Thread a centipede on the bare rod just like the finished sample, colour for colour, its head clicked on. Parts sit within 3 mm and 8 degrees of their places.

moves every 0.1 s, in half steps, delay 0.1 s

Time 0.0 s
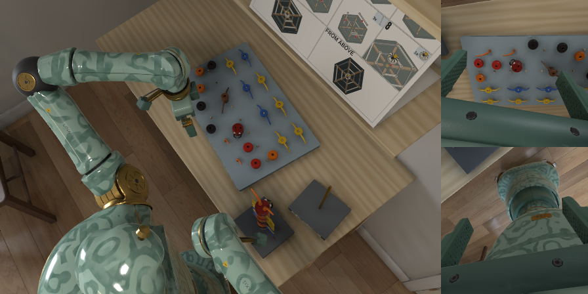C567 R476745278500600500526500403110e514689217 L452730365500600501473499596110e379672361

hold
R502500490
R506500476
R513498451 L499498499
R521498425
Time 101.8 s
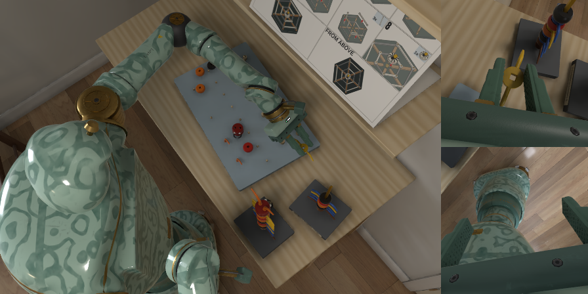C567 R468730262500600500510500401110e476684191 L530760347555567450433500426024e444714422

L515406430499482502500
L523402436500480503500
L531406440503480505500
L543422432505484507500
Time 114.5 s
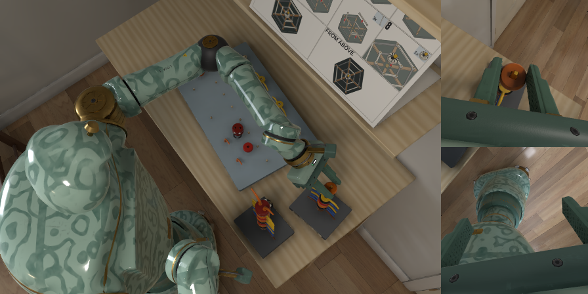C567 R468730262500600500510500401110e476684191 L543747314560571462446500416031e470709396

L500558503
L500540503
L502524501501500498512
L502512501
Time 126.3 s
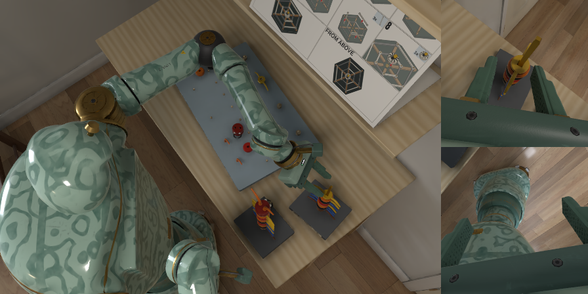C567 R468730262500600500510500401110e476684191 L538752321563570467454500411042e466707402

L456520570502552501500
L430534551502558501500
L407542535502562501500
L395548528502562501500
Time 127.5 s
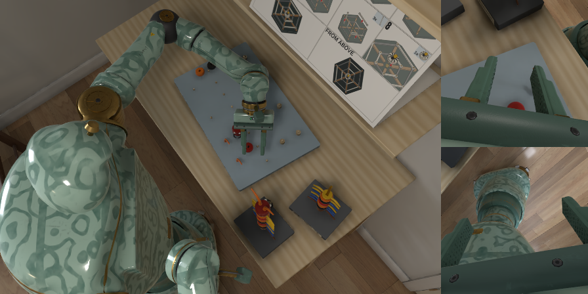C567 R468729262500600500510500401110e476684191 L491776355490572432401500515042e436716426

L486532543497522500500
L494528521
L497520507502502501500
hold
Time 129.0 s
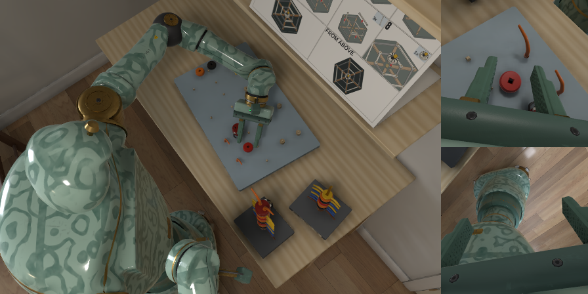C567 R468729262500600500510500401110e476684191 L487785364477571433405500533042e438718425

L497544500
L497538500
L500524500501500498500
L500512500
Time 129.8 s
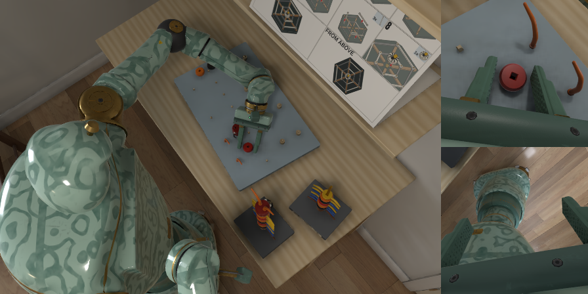C567 R468730262500600500510500401110e476684191 L487795364477571433406500533042e439722424

hold
hold
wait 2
L498486499500500500490
L498468496
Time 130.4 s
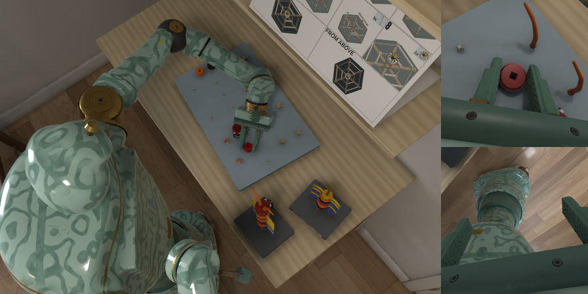C567 R468730262500600500510500401110e476684191 L487795364477571433406500533031e439722424

L501440483
L505420463500498500500
L516414436497480500500
L528418415496462502500e499478504
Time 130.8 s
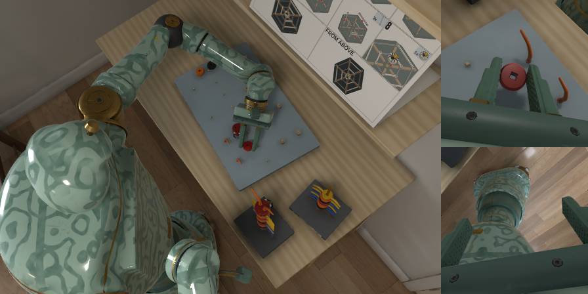C567 R468729262500600500510500401110e476684191 L487783360478571433405500532031e438718425

L540416409494450501500
L552412414494446501500
L565410426494444501500
L574408437496444499500
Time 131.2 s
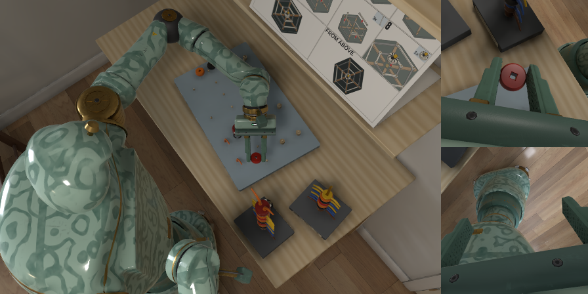C567 R468730262500600500510500401110e476684191 L496766342500570428400500499031e439713425

L584408447496446499500
L589410454497446500500
L594414458500444500500
L596420457501444498500
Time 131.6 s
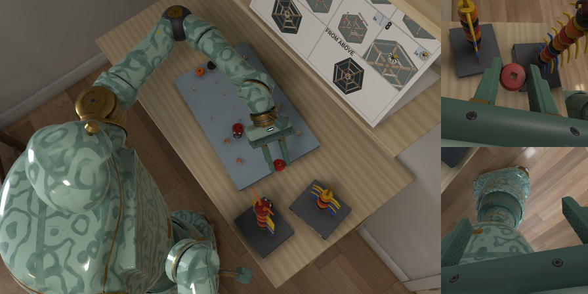C567 R468730262500600500510500401110e476684191 L513747330528568433408499461031e448706420

L602434451502442501500
L604450445502442501500
L596474442503450503500
L582496443504462501500e561474403
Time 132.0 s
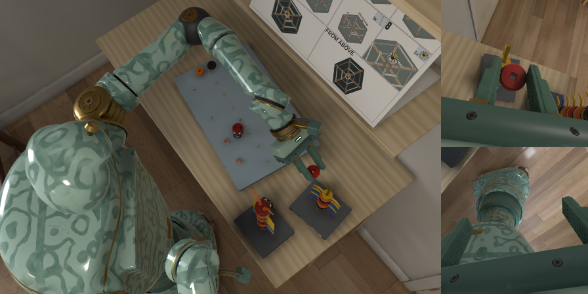C567 R468729262500600500510500401110e476684191 L535733320552570450431499427031e463695406

L557514459503478500500e540488429
L533518478e522502461
L513514493e510508485
Le504506495
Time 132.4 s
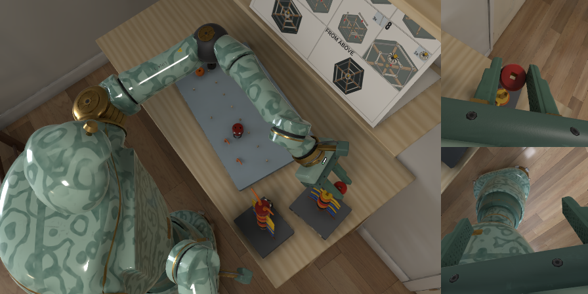C567 R468730262500600500510500401110e476683191 L547734311559571461445500416031e472692391

hold
hold
hold
hold
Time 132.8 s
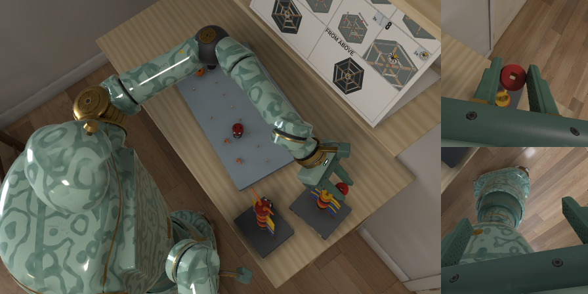C567 R468730262500600500510500401110e476684191 L548735311559570461445500416031e472692390

hold
L499500502
hold
hold
hold
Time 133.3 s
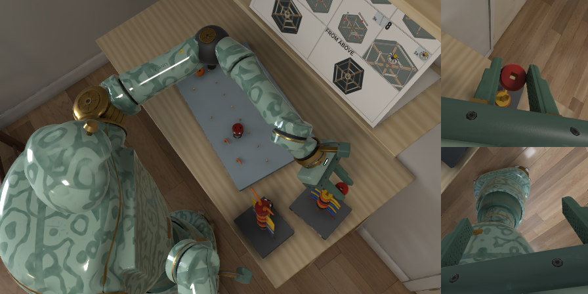C567 R468730262500600500510500401110e476684191 L548735311559571461445500416031e472693391

L489500507500498500500
L480500515
L475500518
L477502515
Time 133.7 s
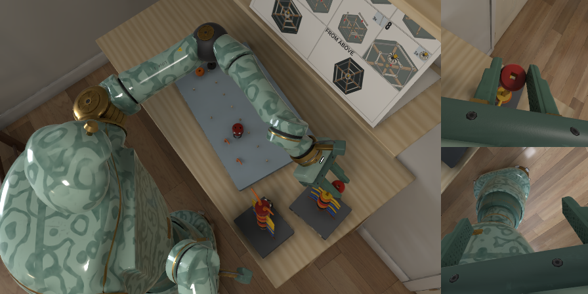C567 R468730262500600500510500401110e476684191 L545735313560570462446500416031e471692393

L487508510
L496512505
L498514499
L498518499500498500500
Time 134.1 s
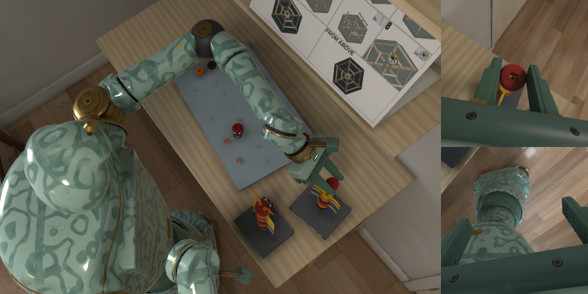C567 R468730262500600500510500401110e476684191 L543737315560571462446500416031e469693396

L498532499
L499550502
L500562503
L500564503
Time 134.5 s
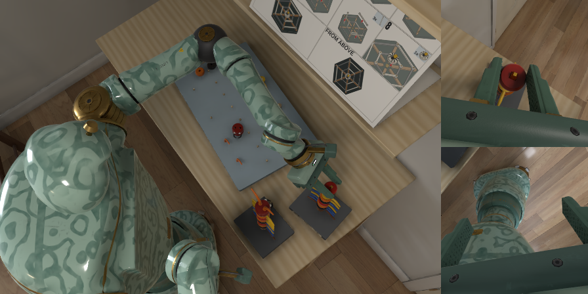C567 R468730262500600500510500401110e476684191 L543745314560571462447500415031e470697395

L500550503
L500532503500500500512
L500514503
L500504500
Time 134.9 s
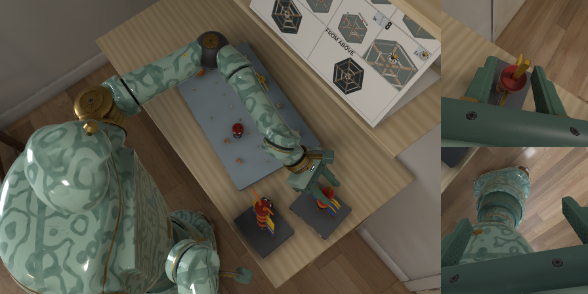C567 R468730262500600500510500401110e476684191 L543755315560571462446500416043e470704395

hold
hold
L498498499
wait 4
L498498499
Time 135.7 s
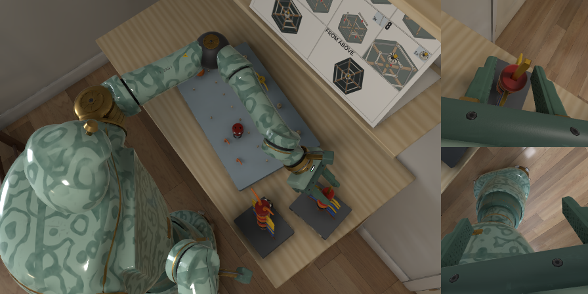C567 R468730262500600500510500401110e476684191 L543755314560571462446500416043e470704395

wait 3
L489490507
L475482518
L461482545
L452490572
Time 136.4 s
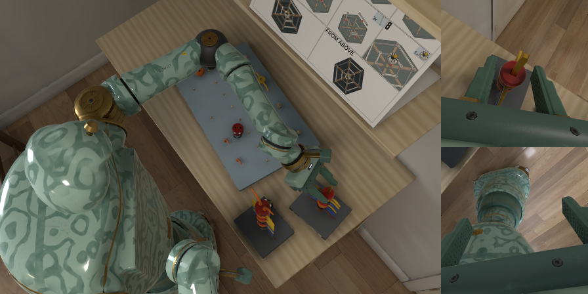C567 R468730262500600500510500401110e476684191 L541753316560570462446500416043e469703398

L456510596500504500500e436498579
L465528613500508500493e424506580
L468536618500508500500e417512577
L467538620499508502500
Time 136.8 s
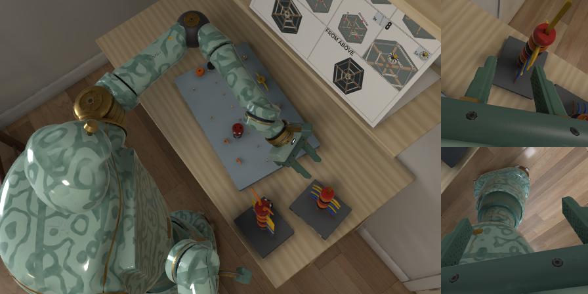C567 R468730262500600500510500401110e476684191 L532754335559570461444500417043e456703414

L463536619500508503500
L461532621502508501500
L460532619500506500500
L460530619500506500500
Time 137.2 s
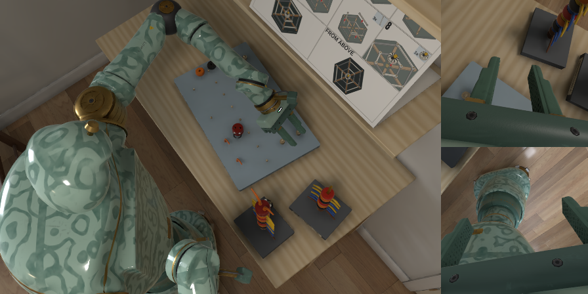C567 R468729262500600500510500401110e476684191 L524762361556571457440500420036e437705427

L460528619500506500500
L461528618501506498500
L458530618501506498500
L458528618500508500500
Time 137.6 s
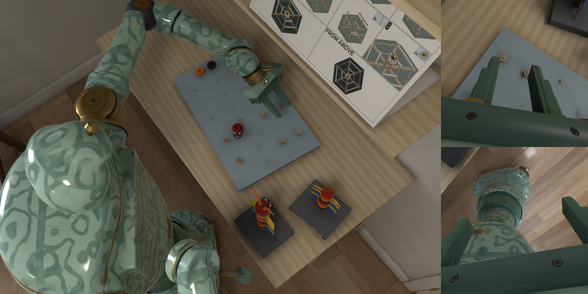C567 R468729262500600500510500401110e476684191 L515769386555571455437500423036e419708433

L458528618500508500500
L460528617500508500500
L463526609501506498500
L468526593501506498500
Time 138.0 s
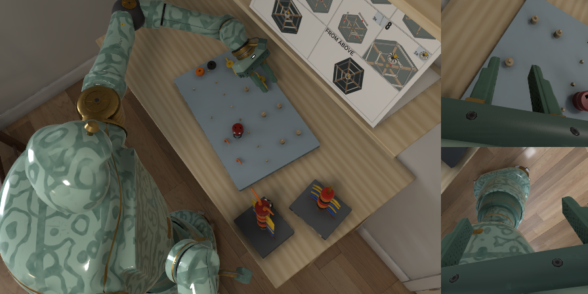C567 R468729262500600500510500401110e476684191 L506775412552571452433499426036e410710434

L479528560
L490528531
L497518510
hold
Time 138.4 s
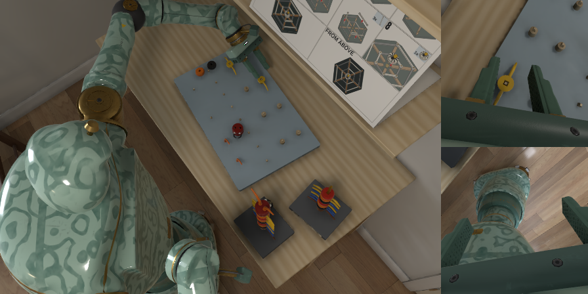C567 R468729262500600500510500401110e476684191 L502781426551570450431499428036e410711434

hold
hold
L501510498
L503524500e517500498
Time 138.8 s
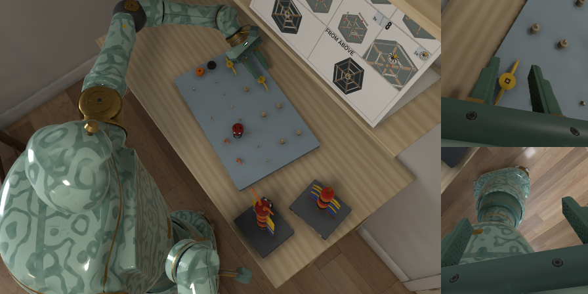C567 R468729262500600500510500401110e476684191 L501782426551571451431500428036e411711434

L503538500e521506496
L503542500503500500500
L500538500
L500524500
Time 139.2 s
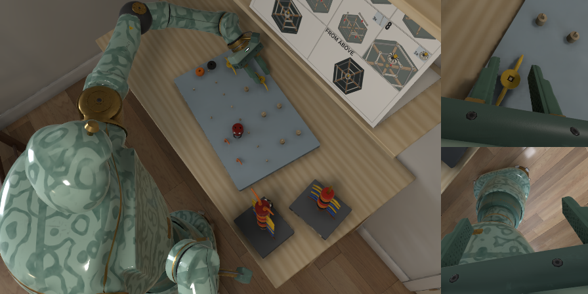C567 R468730262500600500510500401110e476684191 L502790426551571451430500428036e414713433

L498512499
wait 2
L500498500500500500482
hold
L500500500
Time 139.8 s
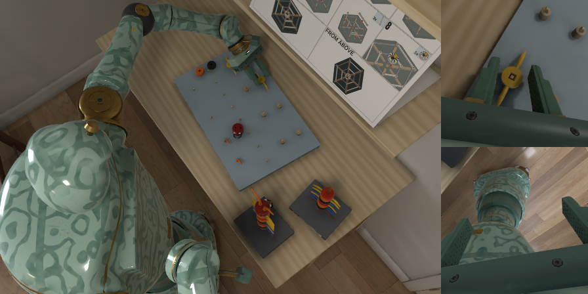C567 R468730262500600500510500401110e476684191 L502792426551571451430500428036e416714433

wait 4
L500498500500500500490
hold
hold
L498500499
L498498499
L498484499
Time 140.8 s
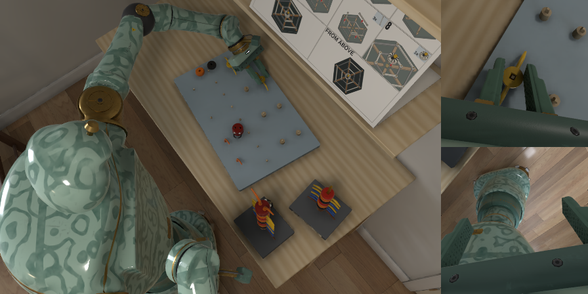C567 R468730262500600500510500401110e476684191 L502792426551571451430500428024e416714433

L500468497
L498446477
L497430453
L497434421
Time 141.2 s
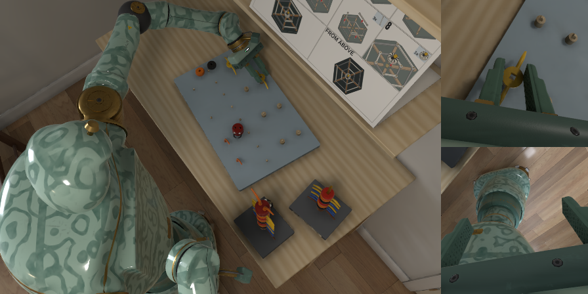C567 R468730262500600500510500401110e476684191 L502786424551571451431500428024e413712434

L500448395500498503500
L503454382
L509450381500498503500
L512448384500496503500
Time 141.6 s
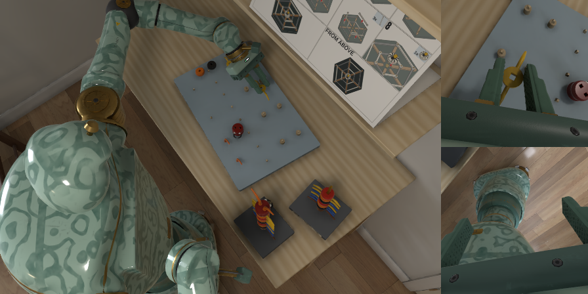C567 R468730262500600500510500401110e476684191 L502774404551572453431501427024e407708435

L515446386500494503500
L519442387e548490495
L524442391499494502500e564480490
L530438393499494502500e578480483
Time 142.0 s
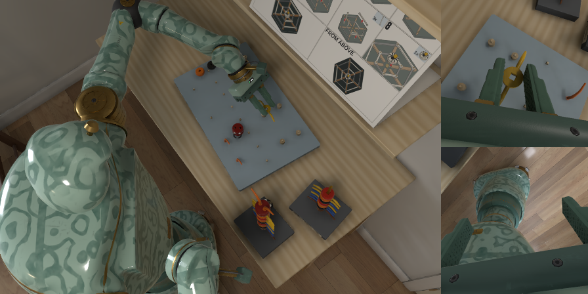C567 R468729262500600500510500401110e476684191 L506762380551573455434500425024e413707434

L533436396502492501500
L537434401502492501500
L541430405500492500500
L547430404497492500500
